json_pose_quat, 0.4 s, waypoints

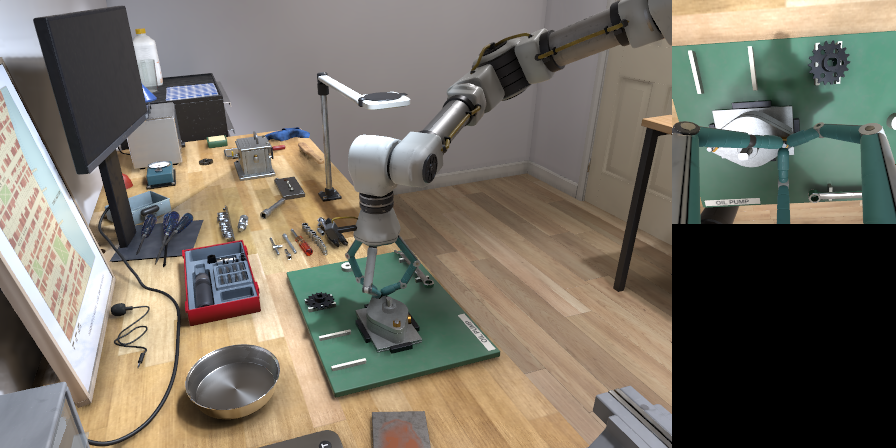R 523 -386 37, 0 0 -100, -59 -81 0, 7, tips 0 -8 165, 10 5 167, -9 4 167. Base. Camera 834 381 605, -26 -86 -43, -95 32 -5
{"arm": {"position": [0.523, -0.386, 0.037], "rotation": [0.001, -0.951, 0.308, 0.000], "gripper": 0.007, "thumb": [0.000, -0.008, 0.165], "index": [0.010, 0.005, 0.167], "middle": [-0.009, 0.004, 0.167]}, "base": [0.000, 0.000, 0.000]}

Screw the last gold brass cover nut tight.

{"arm": {"position": [0.524, -0.387, 0.037], "rotation": [0.000, -0.944, 0.329, -0.002], "gripper": 0.000, "thumb": [0.000, -0.004, 0.164], "index": [0.004, 0.000, 0.163], "middle": [-0.002, 0.002, 0.163]}}
